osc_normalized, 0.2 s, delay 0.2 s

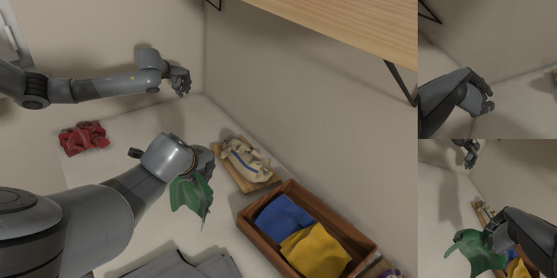R 573 -75 203, 7 6 -100, 76 64 9, 0, tips 17 41 122, 24 56 124, 6 58 125, -13 52 121. L 691 370 184, 17 11 -98, -81 -55 -21, 11, tips 17 -33 124, 25 -60 125, 6 -60 124, -14 -61 121. Camera 405 -538 740, 31 70 -64, 92 -38 3

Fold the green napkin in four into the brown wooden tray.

[0.070, -0.113, -0.001, 0.001, 0.001, -0.098, 1.00, 0.000, 0.000, 0.000, 0.000, 0.000, 0.000, 0.000, 0.000, 0.000, 0.000, 0.000, 0.000, 0.000, 0.000, 0.000, 0.000, 0.000, 0.000, 0.78, 0.000, 0.000, 0.000, 0.000, 0.000, 0.000, 0.000, 0.000, 0.000, 0.000, 0.000, 0.000]
